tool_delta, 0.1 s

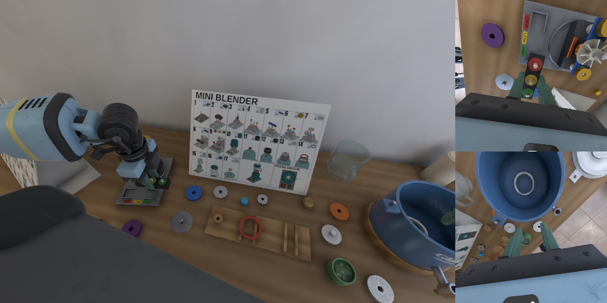R 440 338 113, -1 100 1, 61 1 -79, 38. L -224 448 289, 1 100 -1, 10 1 99, 27. Base. Head 22 48. Camera 553, 0 74 67, 100 0 0

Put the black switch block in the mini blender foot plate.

R500500500 L547498511500500496496 B500500500
